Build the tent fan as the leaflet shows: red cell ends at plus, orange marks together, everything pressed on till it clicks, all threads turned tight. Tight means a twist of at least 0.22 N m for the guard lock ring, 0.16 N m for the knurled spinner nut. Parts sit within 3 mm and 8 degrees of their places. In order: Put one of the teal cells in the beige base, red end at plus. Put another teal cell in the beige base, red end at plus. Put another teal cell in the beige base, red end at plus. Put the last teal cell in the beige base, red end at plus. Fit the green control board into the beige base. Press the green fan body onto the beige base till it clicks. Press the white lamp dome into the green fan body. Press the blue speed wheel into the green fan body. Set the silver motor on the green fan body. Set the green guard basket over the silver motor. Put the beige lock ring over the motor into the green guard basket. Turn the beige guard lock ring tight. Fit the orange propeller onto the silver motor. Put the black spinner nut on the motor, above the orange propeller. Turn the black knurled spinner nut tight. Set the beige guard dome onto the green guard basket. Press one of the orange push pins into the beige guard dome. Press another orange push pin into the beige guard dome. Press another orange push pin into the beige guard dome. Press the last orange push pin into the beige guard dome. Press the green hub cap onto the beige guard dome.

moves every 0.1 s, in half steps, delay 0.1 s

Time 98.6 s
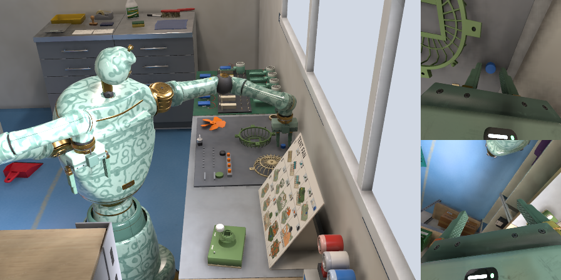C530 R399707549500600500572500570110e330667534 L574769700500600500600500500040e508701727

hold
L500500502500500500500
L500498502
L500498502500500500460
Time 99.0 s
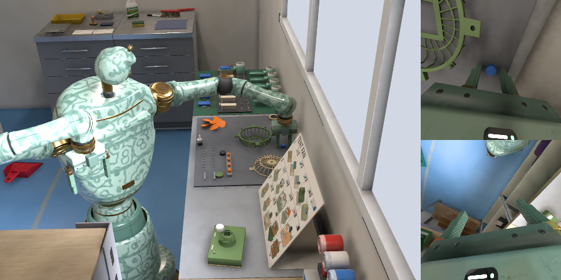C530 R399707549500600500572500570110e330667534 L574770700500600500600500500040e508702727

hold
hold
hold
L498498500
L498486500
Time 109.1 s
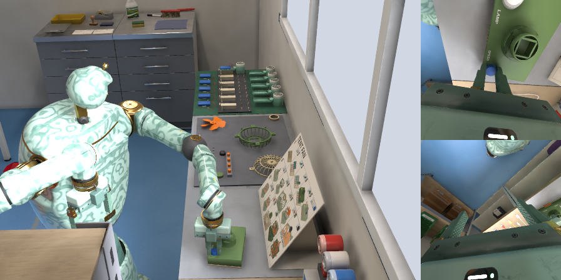C530 R411707502500600500551500586110e349667469 L494763527500600499599500485021e480706599

L499492502
hold
hold
hold
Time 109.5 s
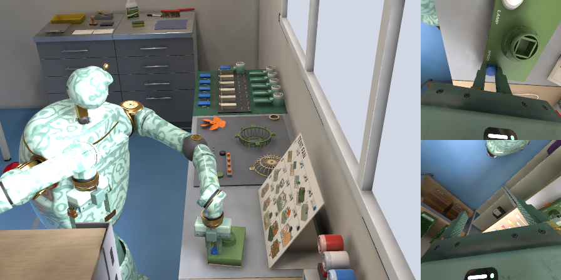C530 R412707502500600500551500586110e349667469 L494762528500600500599500485021e480706599

L499496502501500498523
hold
hold
hold
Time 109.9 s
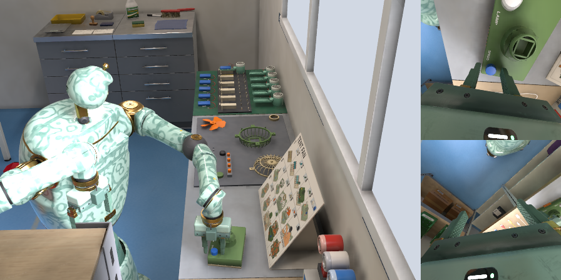C530 R412707502500600500551500586110e349667469 L494762528500600500599500485044e480706599

L500498500
L500486500
L499468502
L498444514
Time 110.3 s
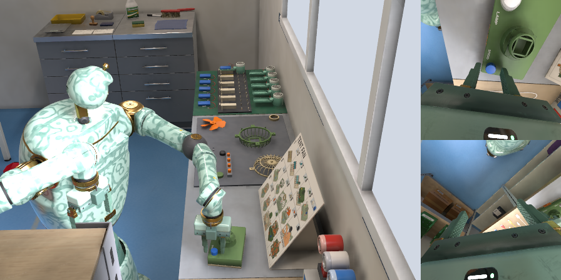C530 R412707502500600500551500586110e349667469 L494760528500600500599500485044e480705598

L497430530
L495442564
L494464594499500502500
L492482611
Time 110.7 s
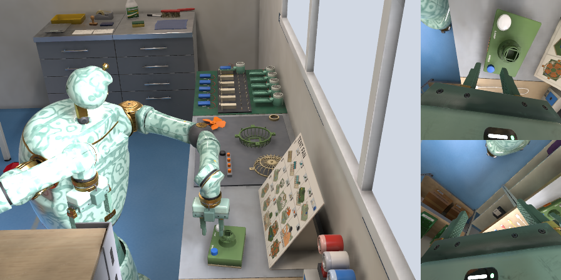C530 R412707502500600500551500586110e349667469 L493748537501600500599499485044e485698606

L490492615
L490496615
L490498615
L491498615
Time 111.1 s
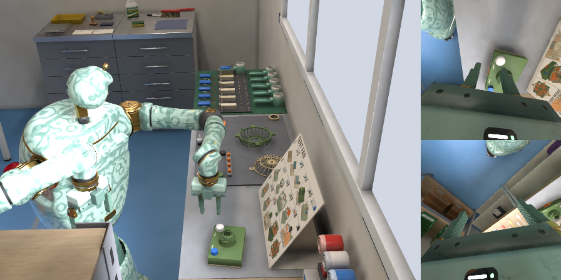C530 R412707502500600500551500586110e349667469 L492746561501600499599499485044e494697631

L491498615
L491498615
L491500615
L491500615
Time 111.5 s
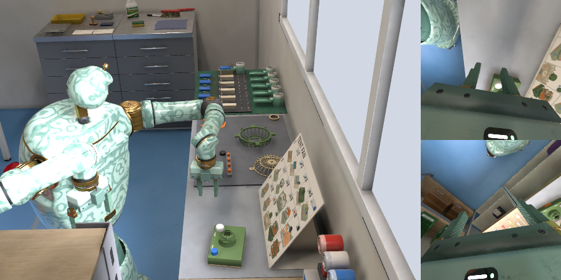C530 R412707502500600500551500586110e349667469 L490745586501600499599499485044e495696655

L491500615
L491500615
L491502615
L491502613502502501500
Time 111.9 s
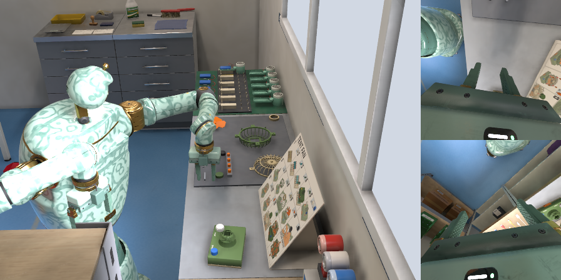C530 R412707502500600500551500586110e349667469 L488746610501600499599499485044e488696680

L491502613
L491502615
L491502615
L491502615
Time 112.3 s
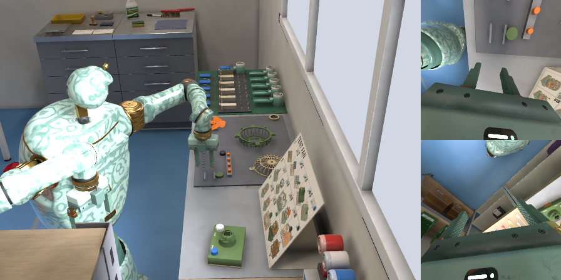C530 R412707502500600500551500586110e349667469 L486746634501600499599499484044e471696702

L491502615
L491504615504500502500
L491504615
L491504615502500501500e392508533
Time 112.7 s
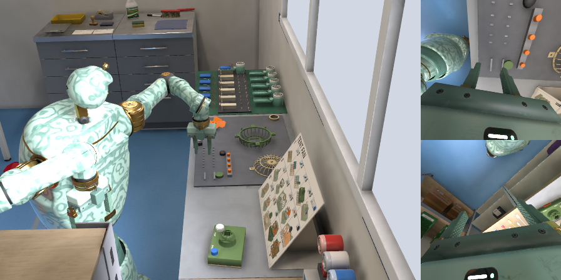C530 R412707502500600500551500586110e349667469 L484747658500600500599500484044e447694718

L491504613
L491506613
L491506613e417514508
L491506613e428520502
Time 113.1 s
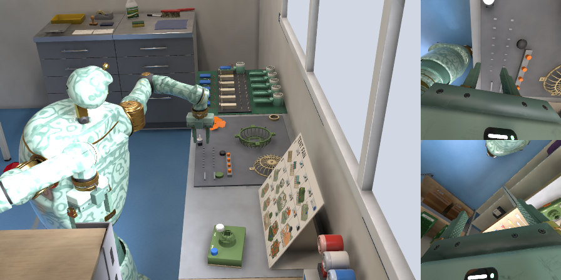C530 R412707502500600500551500586110e349667469 L482748682500600499599500484044e425696723

L491508613502500501500e438522500
L492516607e457522498
L494522594e469526496
L495526562e482526496
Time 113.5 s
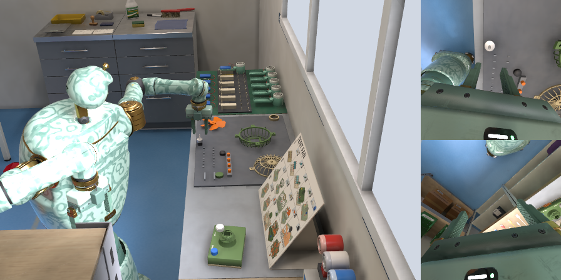C530 R412707502500600500551500586110e349667469 L481751705500600499599500484044e411701723

L497526530
L499516511
hold
hold
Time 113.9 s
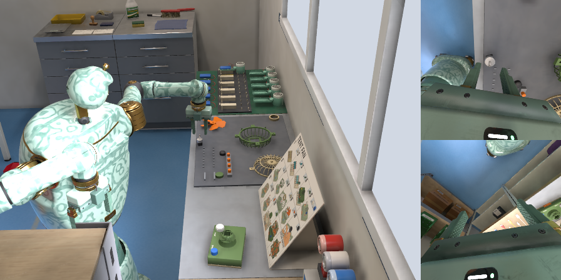C530 R412707502500600500551500586110e349667469 L480755712500600500599500484044e409705722

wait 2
L499502502500502500500
L496506503500506500500
L496516503
L497528501500504500500
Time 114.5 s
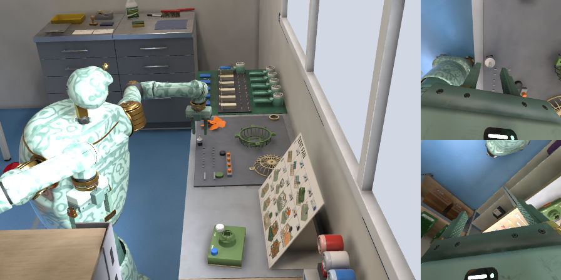C530 R412707502500600500551500586110e349667469 L480756712500600500598500482044e408705722

L499534502e497524496
L499536502e500528496
L500530500
L498520499
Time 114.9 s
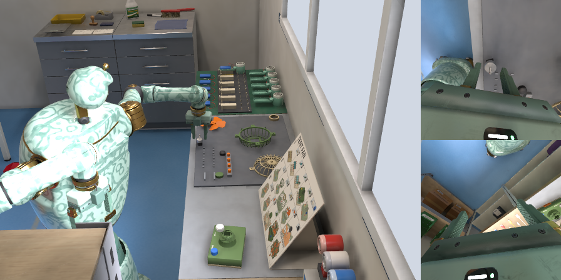C530 R412707502500600500551500586110e349667469 L480763712500600500598500480044e408710722

hold
L500502500
hold
hold
L500498500500500500460
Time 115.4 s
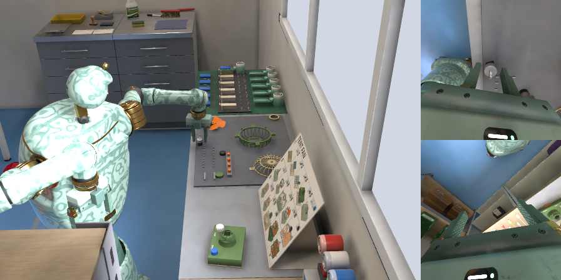C530 R412707502500600500551500586110e349667469 L480766712500600500598500480044e408711721

L500498500500500500460
L500498500500500500474
hold
hold
L498486499
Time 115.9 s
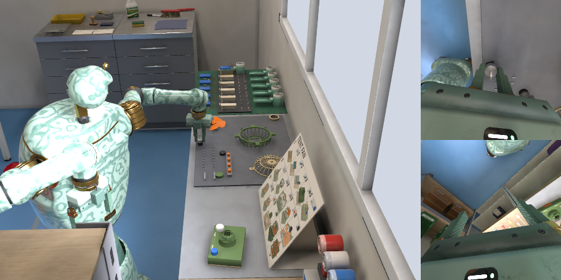C530 R412707502500600500551500586110e349667469 L480766712500600500598500480025e408711721

L500472496
L504458469500502500500
L508452440500504500500e523470507
L511458415500506500500e540472505
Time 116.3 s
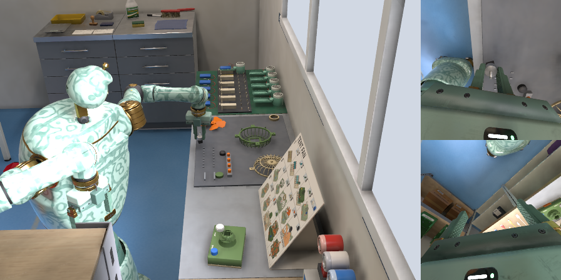C530 R412707502500600500551500586110e349667469 L480760709500600500598500480025e409707722

L513466400499508502500e553474505
L516472395499508502500
L516476395498508499500
L514480394498508499500
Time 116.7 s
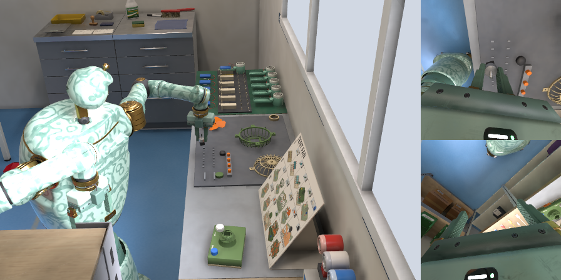C530 R412707502500600500551500586110e349667469 L483752689500600501597501474025e420701723

L514480394498508499500
L515480392498508499500e600492476
L517482393498508499500
L517482393498508499500
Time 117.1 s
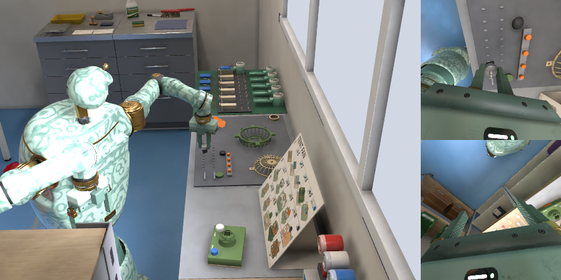C530 R412707502500600500551500586110e349667469 L486748666500600501595500469025e439697720

L515484392498508499500
L515486392498508499500
L515488392499508502500
L515488392499508502500
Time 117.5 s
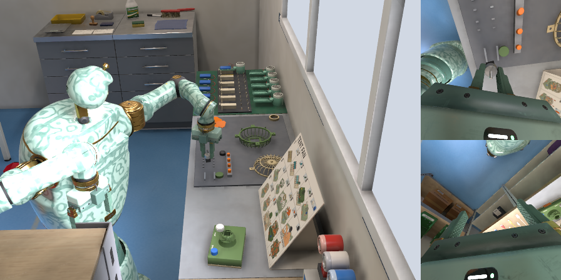C530 R412707502500600500551500586110e349667469 L490745643500600500593500463025e462696709

L517488393498508499500
L515490392499508497500e574488407
L515492392499508497500
L517492393498508499500
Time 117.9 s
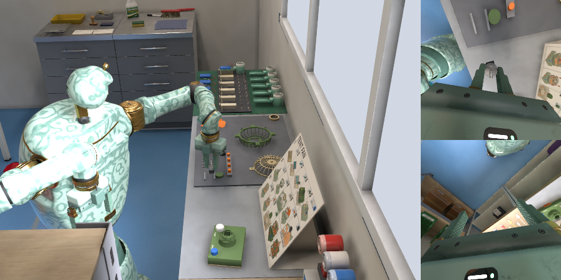C530 R412707502500600500551500586110e349667469 L493743619500600501590501457025e481695690

L517494393498508499500
L517496393498508499500
L514498394498508499500
L517498393498508499500
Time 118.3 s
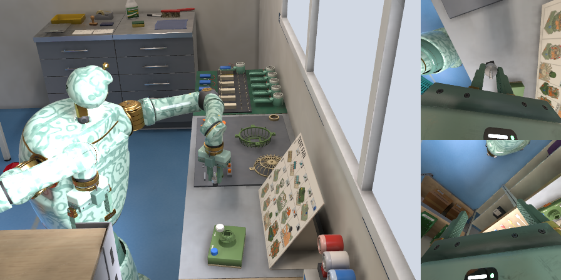C530 R412707502500600500551500586110e349667469 L497742596499600501588501452025e492693667

L517500393498508499500
L517502393499508497500
L519502394499508497500
L519502394498508499500
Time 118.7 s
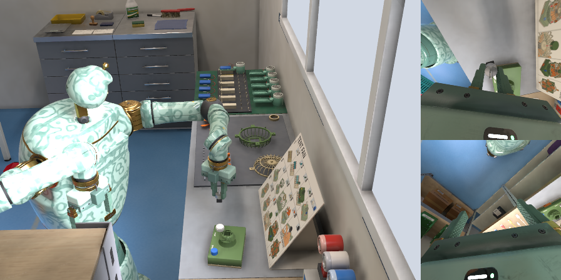C530 R412707502500600500551500586110e349667469 L500742572499600501585501447025e495693644

L518506396496508498500
L517510402497508496500
L516514413499508497500
L511518443
